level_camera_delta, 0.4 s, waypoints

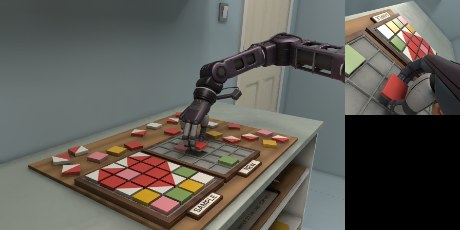R 75 308 816, 0 100 0, -58 0 -81, 35, tips 13 14 105, 20 62 105, 6 63 106, -8 36 47, -18 35 42. Base. Camera 360, 1 27 96, 100 -4 0

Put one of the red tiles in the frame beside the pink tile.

R501514501499501500506t500496500i500503500m500504500r500499500l500500500
